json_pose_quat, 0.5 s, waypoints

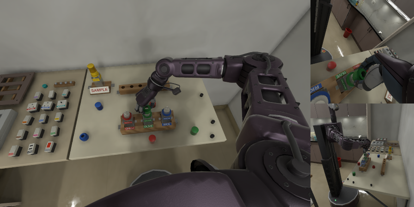R 401 -81 161, 0 0 -100, -26 97 0, 28, tips 12 17 104, 20 58 106, 5 59 105, -8 35 48, -18 35 43. Base. Head -19 58. Camera 117 -25 660, 51 -17 -84, -32 -95 0
{"arm": {"position": [0.401, -0.081, 0.161], "rotation": [0.000, 0.131, -0.991, -0.002], "gripper": 0.028, "thumb": [0.012, 0.017, 0.104], "index": [0.020, 0.058, 0.106], "middle": [0.005, 0.059, 0.105], "ring": [-0.008, 0.035, 0.048], "little": [-0.018, 0.035, 0.043]}, "base": [0.000, 0.000, 0.000], "head": [-0.325, 1.004]}

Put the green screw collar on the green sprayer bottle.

{"arm": {"position": [0.400, -0.081, 0.155], "rotation": [-0.001, 0.131, -0.991, -0.001], "gripper": 0.014, "thumb": [0.013, 0.035, 0.100], "index": [0.019, 0.049, 0.103], "middle": [0.005, 0.051, 0.103], "ring": [-0.008, 0.034, 0.048]}, "head": [-0.323, 1.005]}
